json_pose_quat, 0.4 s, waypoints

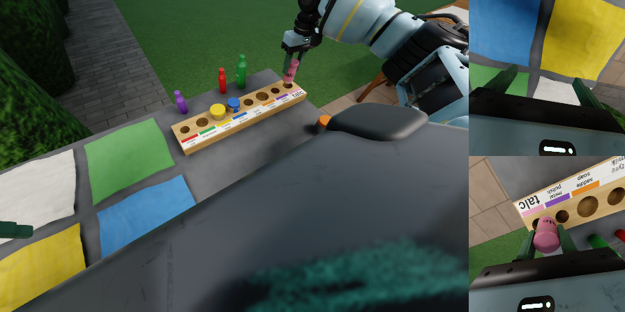R 560 -524 926, -1 1 -100, 15 99 1, 41. L 379 331 984, 0 0 -100, 1 100 0, 110. Base. Head -31 61. Camera 173 -34 1284, 42 -25 -87, -52 -85 0
{"right": {"position": [0.560, -0.524, 0.926], "rotation": [0.004, -0.077, -0.997, -0.006], "gripper": 0.041}, "left": {"position": [0.379, 0.331, 0.984], "rotation": [0.002, 0.003, 1.000, 0.000], "gripper": 0.110}, "base": [0.000, 0.000, 0.000], "head": [-0.546, 1.061]}

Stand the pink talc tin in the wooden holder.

{"right": {"position": [0.575, -0.547, 0.899], "rotation": [0.000, -0.087, -0.996, -0.002], "gripper": 0.034}}
